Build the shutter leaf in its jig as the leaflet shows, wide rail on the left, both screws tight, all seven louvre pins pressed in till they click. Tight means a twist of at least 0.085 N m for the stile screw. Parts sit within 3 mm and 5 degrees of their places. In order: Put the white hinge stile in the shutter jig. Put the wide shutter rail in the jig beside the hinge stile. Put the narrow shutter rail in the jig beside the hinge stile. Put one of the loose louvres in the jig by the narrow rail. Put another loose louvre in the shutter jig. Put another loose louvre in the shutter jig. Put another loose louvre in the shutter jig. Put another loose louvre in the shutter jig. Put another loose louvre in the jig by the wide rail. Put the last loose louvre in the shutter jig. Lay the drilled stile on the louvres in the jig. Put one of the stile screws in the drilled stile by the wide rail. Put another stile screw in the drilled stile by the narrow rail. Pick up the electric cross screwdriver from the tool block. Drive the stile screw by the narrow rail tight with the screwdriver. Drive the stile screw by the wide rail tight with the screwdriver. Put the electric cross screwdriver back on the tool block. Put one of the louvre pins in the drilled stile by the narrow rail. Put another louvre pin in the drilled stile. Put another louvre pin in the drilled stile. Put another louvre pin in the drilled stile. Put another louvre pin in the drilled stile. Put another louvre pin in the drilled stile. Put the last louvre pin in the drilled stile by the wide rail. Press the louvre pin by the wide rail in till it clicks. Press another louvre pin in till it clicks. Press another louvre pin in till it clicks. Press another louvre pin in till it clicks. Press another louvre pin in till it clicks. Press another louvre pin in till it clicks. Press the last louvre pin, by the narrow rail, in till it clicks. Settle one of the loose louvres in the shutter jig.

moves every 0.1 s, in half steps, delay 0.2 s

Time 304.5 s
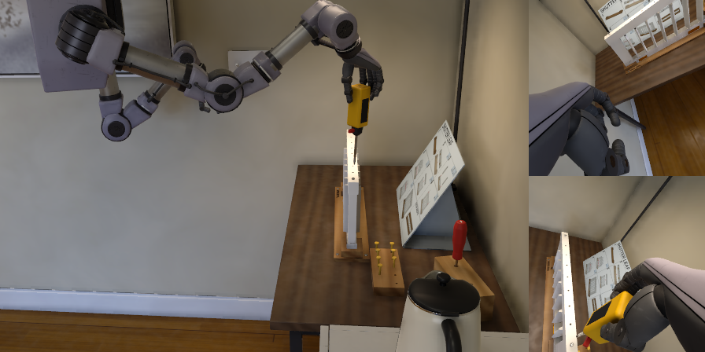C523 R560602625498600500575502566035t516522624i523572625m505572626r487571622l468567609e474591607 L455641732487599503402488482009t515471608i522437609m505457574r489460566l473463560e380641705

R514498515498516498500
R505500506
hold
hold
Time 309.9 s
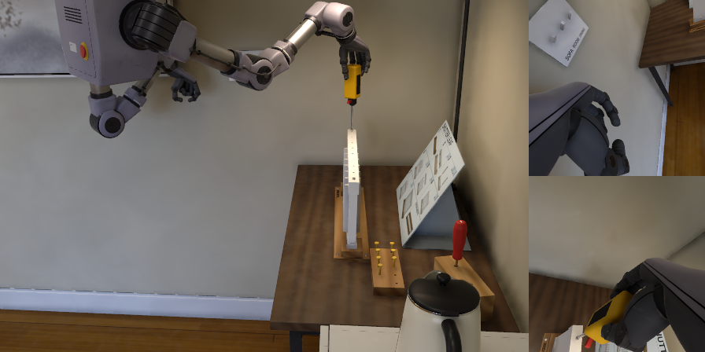C523 R569611726501600500557499582035t515522624i523572625m505572626r487573621l468567609e492595670 L426641771487599497420488441009t515471608i522437609m505457574r489460566l473463560e369641714

Rr499494499
Rr499494499
R496516498r499493499
Rr499493499
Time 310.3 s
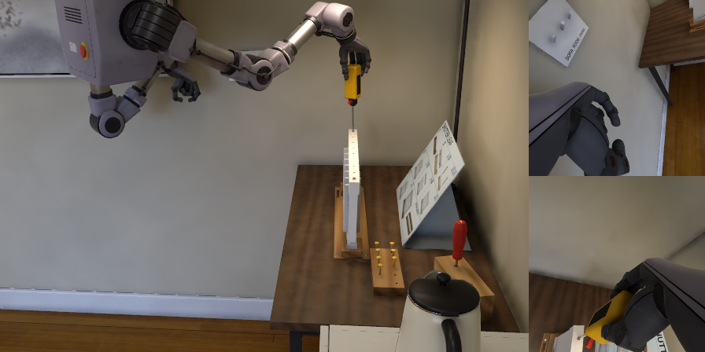C523 R569611726502600500557499582035t515522624i523572625m505572626r487573621l468567609e492595670 L426641771487599497420488441009t515471608i522437609m505457574r489460566l473463560e369641714

Rr499493499
Rr499493498
R498516496r499493498
Rr499493498
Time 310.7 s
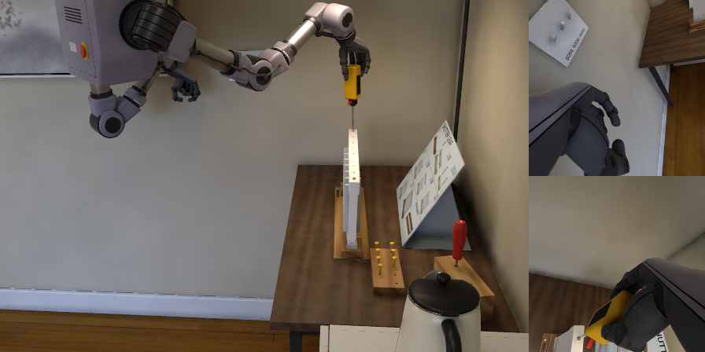C523 R569611726502600500557499582035t515522624i523572625m505572626r487573621l468567609e492595670 L426641771487599497420488441009t515471608i522437609m505457574r489460566l473463560e369641714

R498516498500500502500r499494499
Rr499494499
Rr499494499
R498516496r499494499
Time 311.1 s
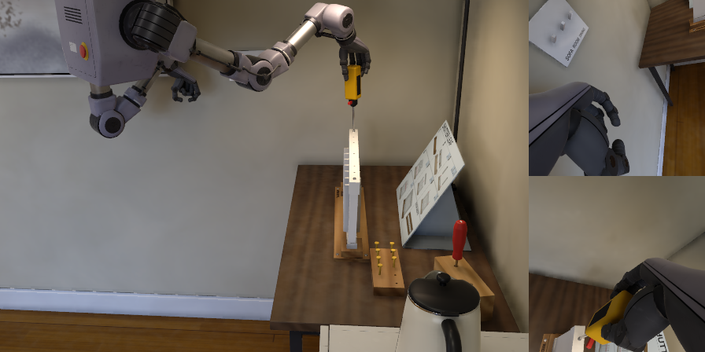C523 R569611727502600500556499583035t515522624i523572625m505572625r487573621l468567609e492595670 L426641771487599497420488441009t515471608i522437609m505457574r489460566l473463560e369641714

Rr499494499
Rr499494499
R496516498r499494499
Rr499494499
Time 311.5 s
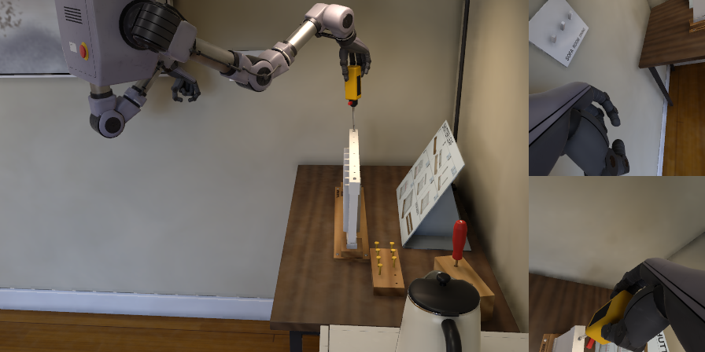C523 R569612726502600500556499583035t515522624i523572625m505572625r487573621l468567609e492595670 L426641771487599497420488441009t515471608i522437609m505457574r489460566l473463560e369641714

R496516498r499494499
R498516496r499494499
R498516496r499494499
R498518496r499493499
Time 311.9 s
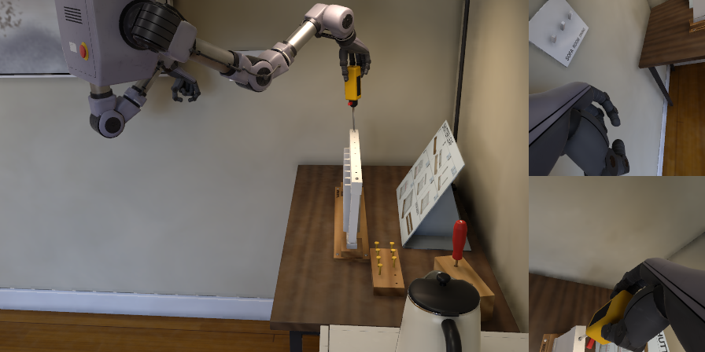C523 R569612727502600500556499583035t515522624i523572625m505572625r487573621l468567609e491596670 L426641771487599497420488441009t515471608i522437609m505457574r489460566l473463560e369641714

Rt509547478m500482494r499492498
Rt513546478r499491498
Ri498475491r499490498
Rt517547478r499490498
